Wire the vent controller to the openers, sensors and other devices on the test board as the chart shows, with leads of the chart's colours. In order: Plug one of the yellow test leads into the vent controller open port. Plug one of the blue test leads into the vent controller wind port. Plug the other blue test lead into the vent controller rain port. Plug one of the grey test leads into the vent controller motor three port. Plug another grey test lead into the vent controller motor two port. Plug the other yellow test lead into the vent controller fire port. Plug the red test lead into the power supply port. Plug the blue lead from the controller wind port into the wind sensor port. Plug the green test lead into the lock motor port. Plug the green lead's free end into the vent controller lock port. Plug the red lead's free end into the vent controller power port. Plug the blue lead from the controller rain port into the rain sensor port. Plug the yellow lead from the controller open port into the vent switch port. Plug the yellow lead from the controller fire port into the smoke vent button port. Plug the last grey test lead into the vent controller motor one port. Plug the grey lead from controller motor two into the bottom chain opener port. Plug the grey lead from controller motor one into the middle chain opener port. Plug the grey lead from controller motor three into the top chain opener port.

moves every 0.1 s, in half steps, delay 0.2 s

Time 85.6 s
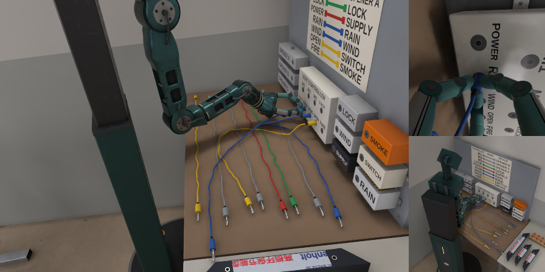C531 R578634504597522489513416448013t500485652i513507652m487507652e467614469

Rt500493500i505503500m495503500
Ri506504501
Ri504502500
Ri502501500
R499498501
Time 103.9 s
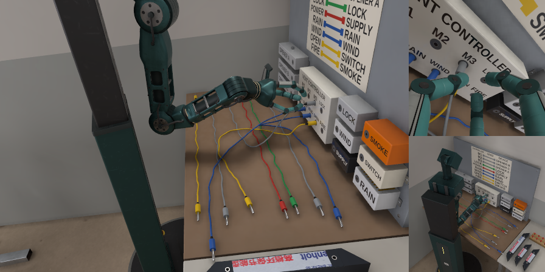C531 R570610476595531494501478402027t500478652i519511653m482511652e455613470

R487504447497536509500
R490508444500536508500
R491510442500534508500
R491512439499534510500
R492516441499536510500
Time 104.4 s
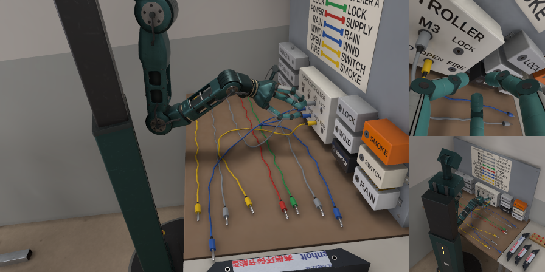C531 R566611461585539465472477407027t500478652i519511653m482511652e452612470

R494518439499536510500
R495518438497536509500
R496520436497536509500
R496524439499536510500
R499524439499536510500
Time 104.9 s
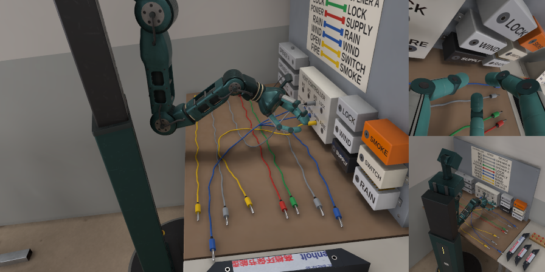C531 R564615444566545440446472420027t500478652i519511653m482511652e456613469

R499524439499536510500
R498526441499534510500
R499528442499534510500
R499530442499536510500
R501532443499536510500
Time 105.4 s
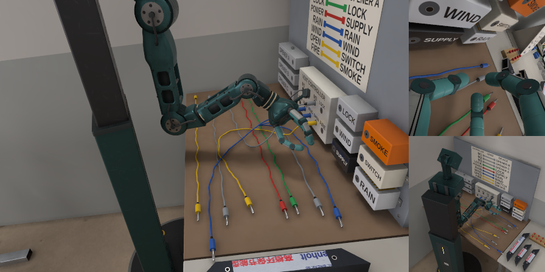C531 R562622427540549422427466441027t500478652i519511653m482511652e465614469

R501534449499534510500
R503536453499534510500
R501538460497528509500
R500538470499518504500
R501532482500508503500
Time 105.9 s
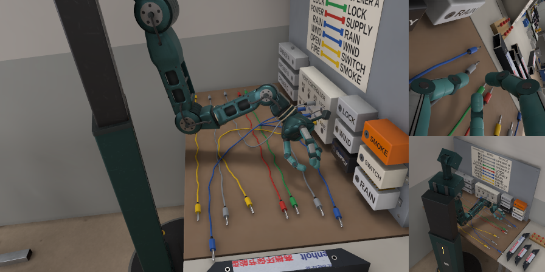C531 R562631413509550414415458467027t500478652i519511653m482511652e478613467

R500516492
hold
hold
hold
R502512472500502500500i498499499m501499500
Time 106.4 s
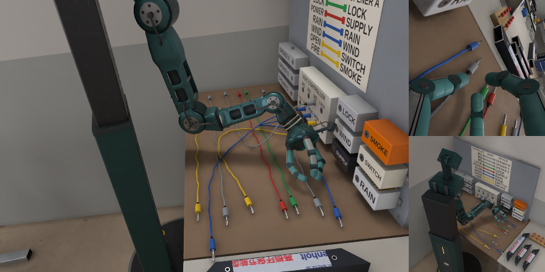C531 R562636410503550413415457472027t500478652i519511653m482511652e481612466

R504524446500506500500t500503499i495497498m504497498
R504532440t500501500i498499499m501499499
R501530452t500503499i496498498m503498498
R500526467m502499499
R499522483i498499499
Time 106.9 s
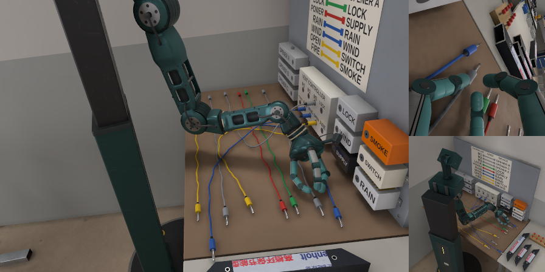C531 R562641400501550413414456474022t500480652i516509651m484509651e483612464

R500516494
R500512500t500499500i502501501m498501501
R500506500t500498501i504502502m496502502
hold
Rt500500501i499500500m500500501
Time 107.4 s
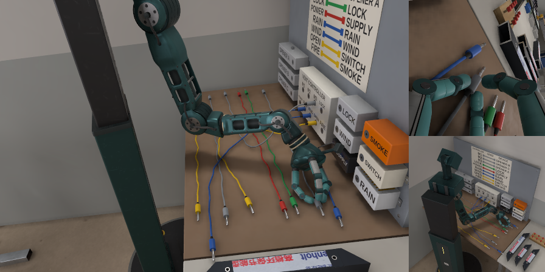C531 R562646397501550413414457474019t500481651i515509651m485509651e484611463

Rt500501500i496498499m502499500
Rm503499499
Rt500502500i497498499
R500502500m502499499
hold
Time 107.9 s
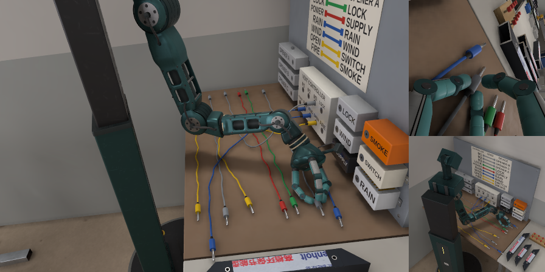C531 R562646397501550413414457474017t500482651i514508651m486508651e484611463

Rt500501500i498499500m502499500
Rt500502499m503498499
Rt500503499i498499499m504498499
Ri498499499
hold
Rt500503499
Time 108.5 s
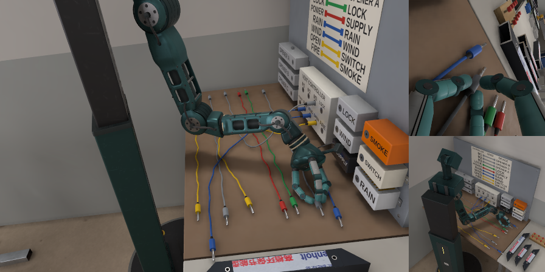C531 R562646397501550413414457474014t500483651i511507651m487508651e484611463

Ri499499500m504498498
hold
R500498500
R499490499
R497476500m503498499
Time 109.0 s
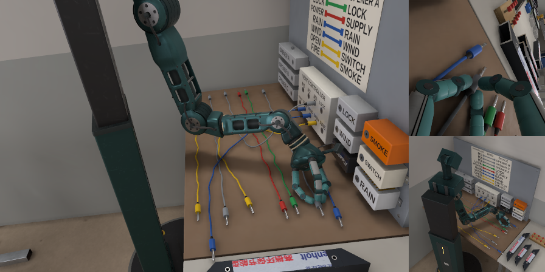C531 R562646397501550413414457474012t500483652i510506650m487508651e484611463

R496460502t500502499i501501500m502499499
R493446504
R490432510i501501501
R488420519
R486412533
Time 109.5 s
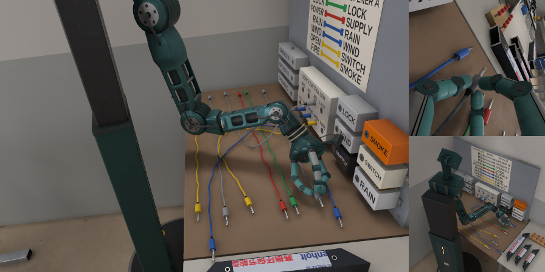C531 R561637397501550414414457473013t500483652i510506650m486508651e483612463

R482410546
R480414563
R477424577499500501500m503498499
R477442586494492503500t500503499i499499499m504498498
R478458589490482507500i498499499m505497498
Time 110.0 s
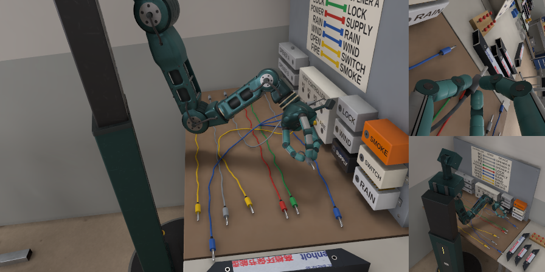C531 R556615409502550413414457473013t500483652i511506651m486508651e484611465

R480472586489474512500
R483480583486468515500
R487488578486466515500t500504499
R488494577486466515500
R490500573485468513500
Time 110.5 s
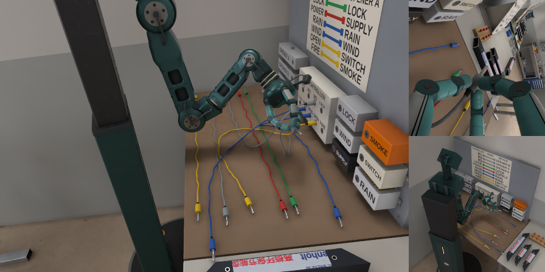C531 R552605431517543411425447460012t500483652i509505650m487507651e479613470

R491502571485468513500
R494504568486466515500t500503498i501500500m503498498
R494506568486466515500t500502499i501501501m502499499
R497508565486466515500
R498508564486466515500
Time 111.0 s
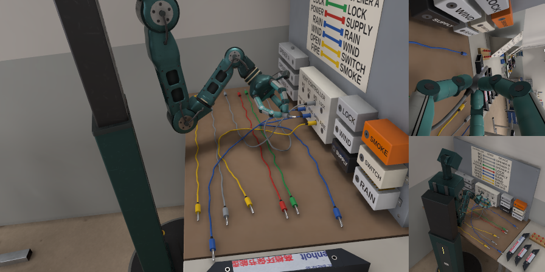C531 R550605450539535415447433448012t500483652i509505650m487508651e470613470

R499510562488466513500t500503499m503498499
R499512562488468513500
R502512559486468515500
R503514558485466513500
R506514558486466512500
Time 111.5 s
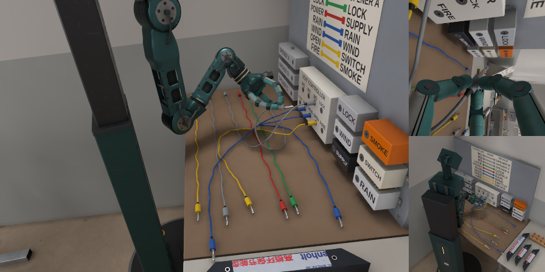C531 R550607467559531426472421445013t500484652i510506651m487508652e467614469

R508514556488466513500
R510514553486466515500
R513514550486466515500
R517514549486466515500
R521514547488466513500
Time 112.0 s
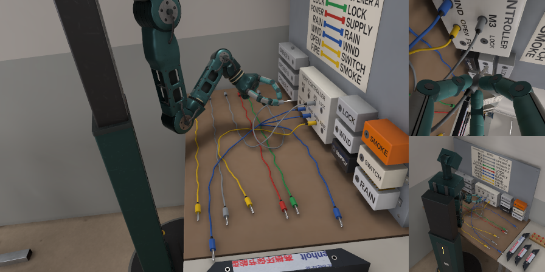C531 R552611482576530443499412452013t500484652i510506651m487508652e467614469

R526514546488466513500
R533514541488468513500
R541512535489472512500
R546510530490476510500
R542506520495486506500
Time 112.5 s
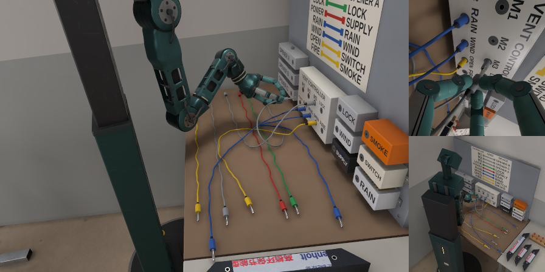C531 R560615495586535463522409465013t500484652i510506651m487508652e470613472

R531502510
R519500504
R508500500
hold
hold
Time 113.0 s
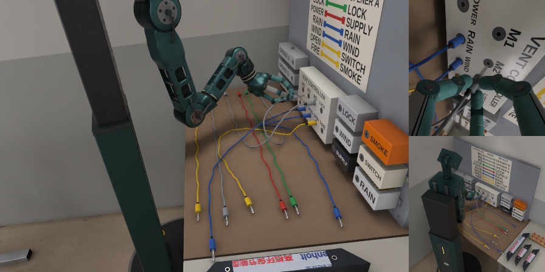C531 R568616499588537470528409471013t500484652i510506651m487508652e477612477

hold
R506498503499506504500
R513496504499512507500
R519496504500512506500
R520500502
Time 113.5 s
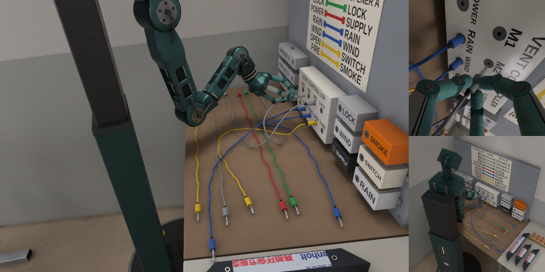C531 R569616499586538467529409470013t500484652i510506651m487508652e478612478

R520500499
R517500499
R510500501
R504500501
hold
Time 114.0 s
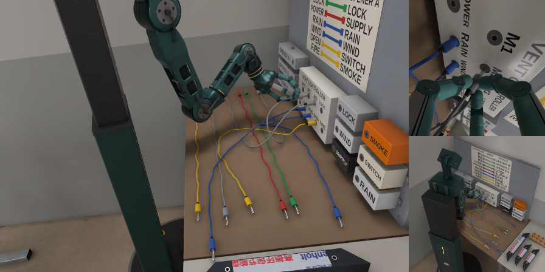C531 R573616499584540464529409469013t500484652i510506651m487508652e484611481

hold
Rt500502499m502499499
Rt500501500m501500500
Rt500499500m499500500
Ri501501500m499501500
Rt500498500i502501500m498501500
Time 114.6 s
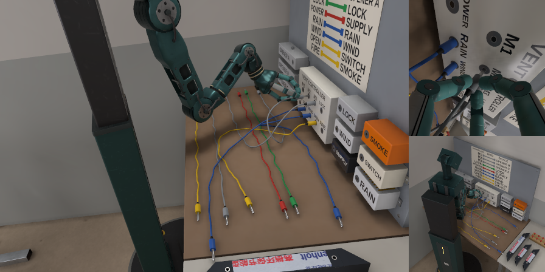C531 R574616499584540464529410469013t500483652i510506651m486508652e484611481

Rt500498500i503502500m498501500
Ri504502501
Ri504503501m498501500
R500500500500498497500i504502501
R498504496500490492500
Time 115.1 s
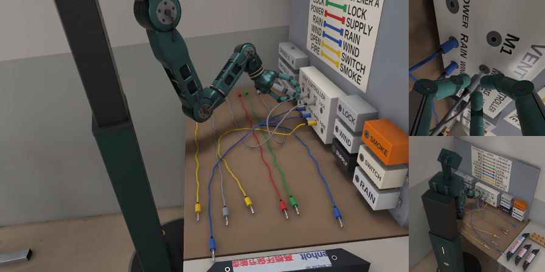C531 R574616499584540464529410469019t500481652i513508651m484509652e484611481

R497508494501484484500t500499500i502501501
R497510492501480482500
R495508490501478479500
R495510490501478479500
R497508492502480480500
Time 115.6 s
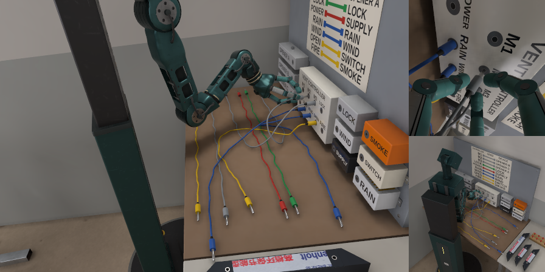C531 R574617498591532472524407471024t500480652i517510652m483510652e477612476

R498506496501488487500
hold
R500500500
R500500500
hold
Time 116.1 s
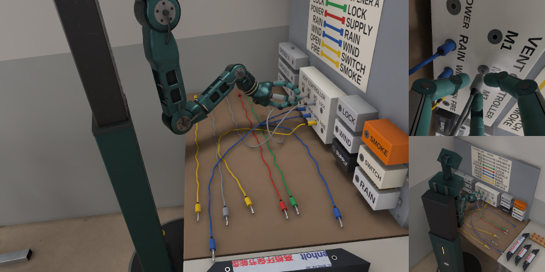C531 R573618497597519485515405473024t500479652i517510653m483510652e467614469

R499502499
R500504497t500502500i497498500m502499500
Rt500505500i495497500m504498500
hold
Rt500505500i495497500m504498500
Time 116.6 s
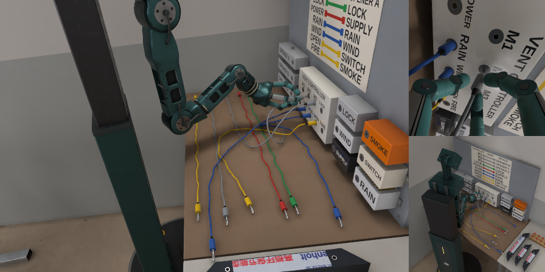C531 R573619497597519485515405473022t500481652i516509653m483510652e467614469

Rt500505500i499499499m504498500
Rt500505500m501500500
Rt500504498i493496496m506497497
R500500500t500510494i483490491m515491491
Rt500514492i479488488m520489487
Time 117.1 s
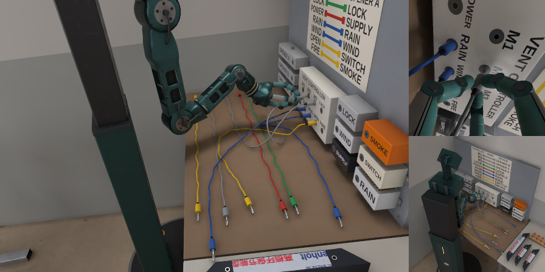C531 R573619497597519485515405473013t500487653i513508653m486508653e467614469

R499496501
R499496501
R507496501i482490489
R517498499
R521498501
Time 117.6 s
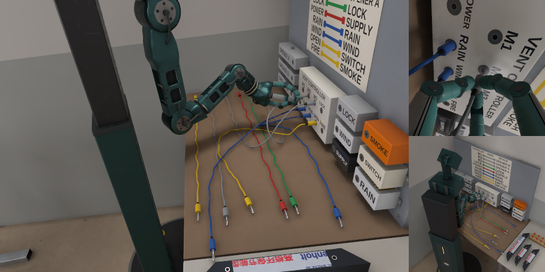C531 R573618497597519485515405473010t500488652i511506652m487507652e467614469

R527498500t500515491i479489487m521488486
R533500500t500517490i477487485m523487484
R530502500t500519489i475486483m526485482
R533500500t500518489m525486482
R537500499i475485482m525486483
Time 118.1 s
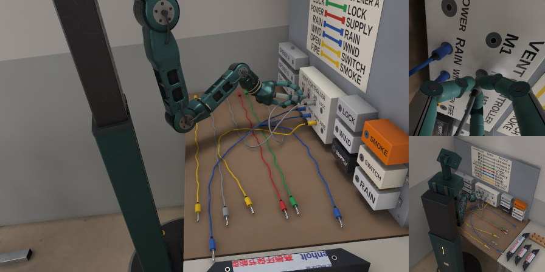C531 R576618498597520485515405473009t500488651i511506652m488507651e470613471

R531500499
R518500498
R510500498
R503500497
R501500496
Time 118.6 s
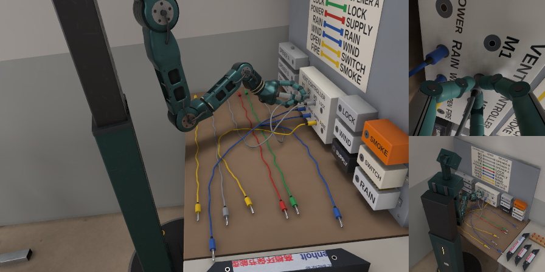C531 R579618498597520485515405473009t500488651i510506651m488507651e472613472

hold
hold
R503500497t500510495i486492492m513492492
Rt500501500i499500500m501500500
Rt500499500i501500500m499500500
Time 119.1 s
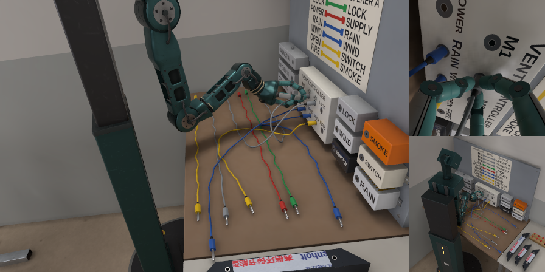C531 R579618498597519485515405473009t500488651i511506652m488507651e471613472

Rt500499500i501501500m499501500
Rt500498499i501501499m499501499
Rt500498499i502501499m498501499
Rt500494500i506503500m496503500
Rt500494501i507504501m496502501
Ri505503501
Rt500498501i502501501
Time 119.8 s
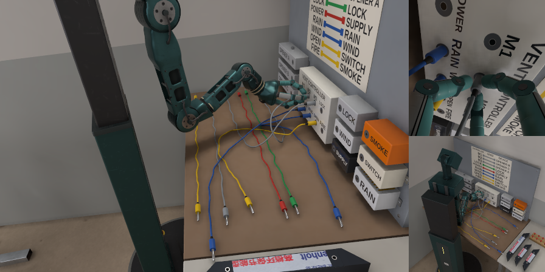C531 R579618497597519485515405473018t500483651i515509651m484509651e472613472

R499498501
R494496503
R485492508
R474486514
R463478523501496499500
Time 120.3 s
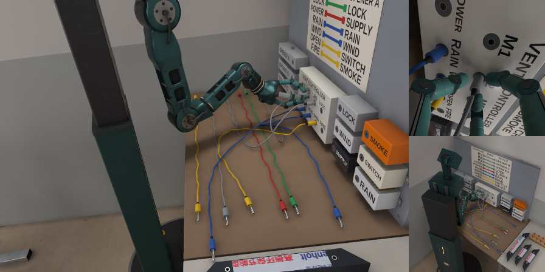C531 R578617498597519485515405473027t500478652i519511653m482510652e471613472

R456474530504490496500
R449480543506482497500
R444492560507472501500
R442502571507468507500
R442508577507466510500
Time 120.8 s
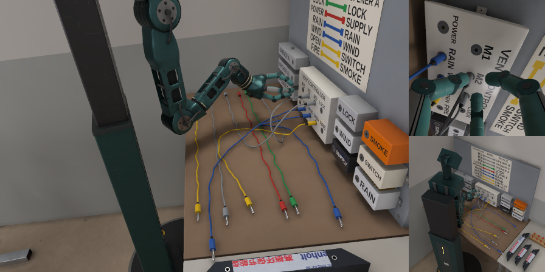C531 R567612506598518494516405472027t500478652i519511653m482510652e467614469

R440512578508464512500
R439512577508464512500
R439514574508464512500
R437516573506464514500
R437518570505464515500
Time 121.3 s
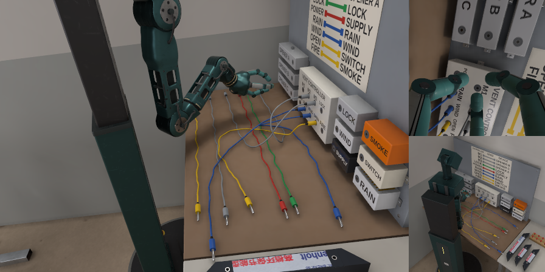C531 R551615527593527526534410473027t500478652i519511653m482510652e463613465

R436518566505466515500
R436518563505466515500
R434518559506466517500
R433518555506464517500
R431518550505466518500
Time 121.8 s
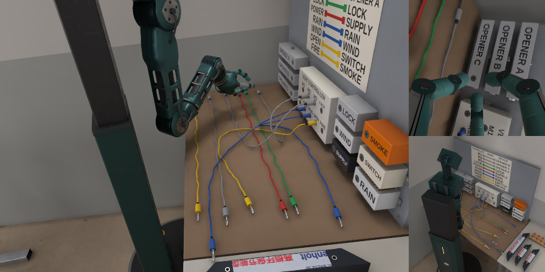C531 R534620545576536553552417482027t500478652i519511653m482510652e463613464

R429518546504466520500
R429516543505466518500
R431516539505468518500
R430516534505468521500
R429516529505468521500
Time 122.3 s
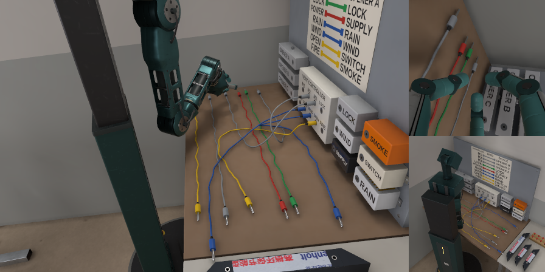C531 R515625558550544575568427497027t500478652i519511653m482510652e464613465

R429516524505468521500
R429514521504470523500
R430514517505470524500
R431516509505472524500
R432520502502474524500
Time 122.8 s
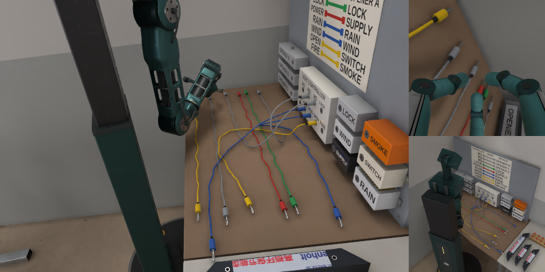C531 R495629566519547586579441515027t500478652i519511653m482510652e464613466

R446524499498480520500
R470532494495488514500
R490528493495496509500
R500516494496500504500
hold
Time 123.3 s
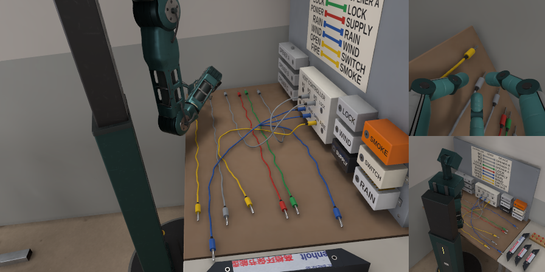C531 R481635566496549587585455529027t500478652i519511653m482510652e464613466

hold
hold
R485504530t500502499i496498498m502499499
R474510560500502500500t500505498i493496497m505497498
R467514573t500502500i497498499m502499500
R471516569t500503499i496498498m504498498
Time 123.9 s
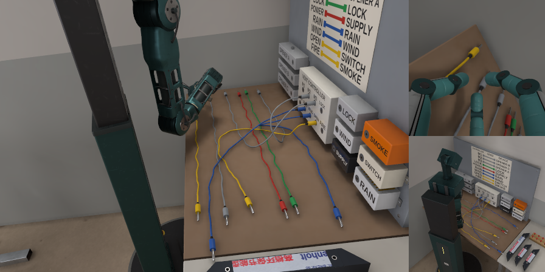C531 R480637567496550587585457529026t500479652i519511652m482510652e465613467

R482522560t500498501i503502501m497502501
R493526548i503502502
R498526531m497502502
R498522517
R499516507
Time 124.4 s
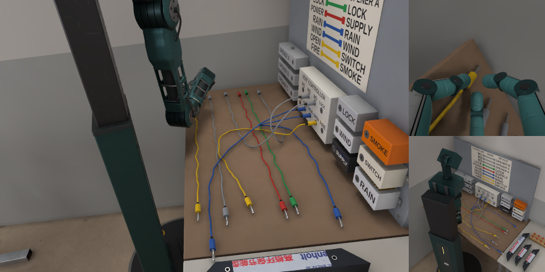C531 R475642584497550587586457528022t500481652i516509651m484510651e469613477

R500510503
R501506499
hold
hold
Rt500502500i497498500m502499500
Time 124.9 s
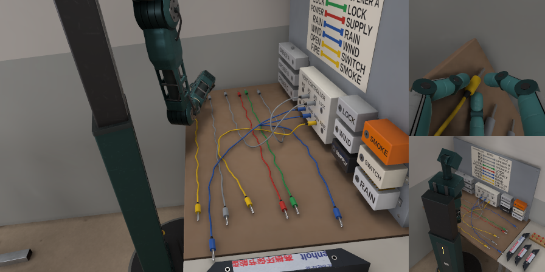C531 R474645586497550587585457528024t500480652i518510653m483510652e470613479

Rt500504500i495497500m504498500
R500502500
Rt500504500i496497499m504498500
Rt500501500m502499499
Rt500503498i496497497m505497497
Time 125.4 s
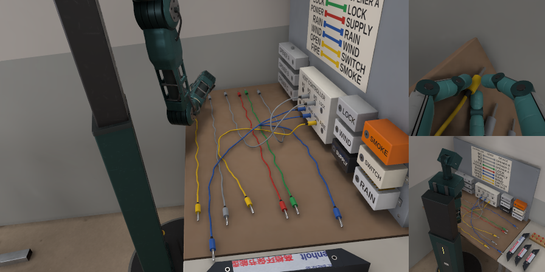C531 R475646586497550587586457528016t500483652i513508653m486508653e470613479

Rt500502498i497498498m504498497
Rt500504499i497498499m505497498
Rm504498499
hold
hold
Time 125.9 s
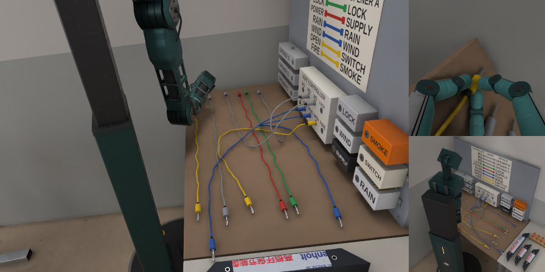C531 R475646586497550587586457528011t500484652i509505651m487508652e470613479

R496490502501500499500
R490480505506498497500
R486468506508496497500
R490460507511498497500
R517452502511504500500
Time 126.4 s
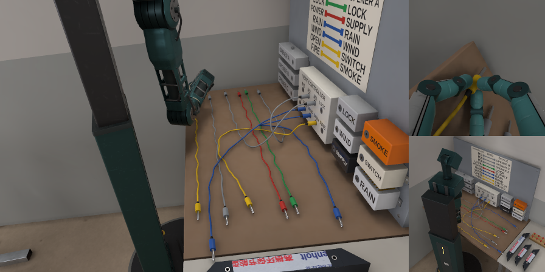C531 R473643587496548588585455528011t500484653i508505651m486508653e469613479

R548448496513510501500
R572446488513516504500
R583446482513520504500
R588450473513522504500
R589454466511524502500
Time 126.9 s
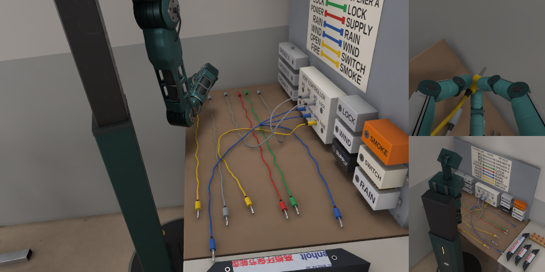C531 R483630586503539592587453517011t500484653i508505651m486508653e470613477

R589460457509526503500
R588464453509526503500t500504498m505497497
R587468447509526503500i499499499m506497497
R586470443509526503500i498499499
R581474439506526503500
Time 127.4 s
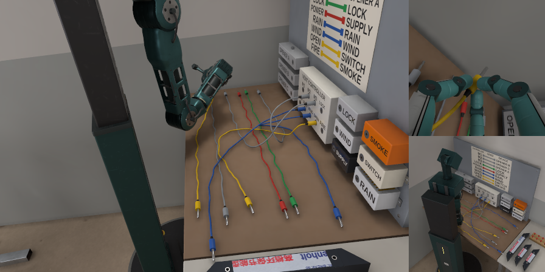C531 R507619576522531593589455494010t500484652i508505651m487508652e470613473

R578476436506526503500t500505498
R578478431506528503500
R574480427506528503500
R570482423504528501500
R568484421504528501500
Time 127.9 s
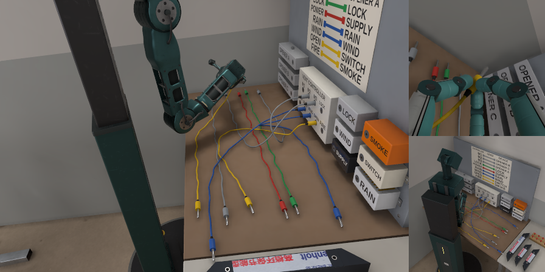C531 R529612558542526587586459471009t500485652i506504650m487508652e468613470

R565486419504528501500
R561488414506528503500
R556488410506530503500
R552488409503530503500
R548490408503530503500
